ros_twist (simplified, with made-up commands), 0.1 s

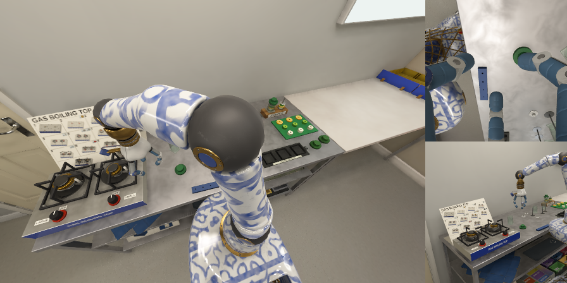R 359 283 1114, 0 0 -100, 84 -54 0, 55, tips 0 -35 147, 31 18 147, -31 18 147. Base. Camera 13 128 1596, 61 -19 -77, -31 -95 0

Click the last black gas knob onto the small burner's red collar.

finished: true
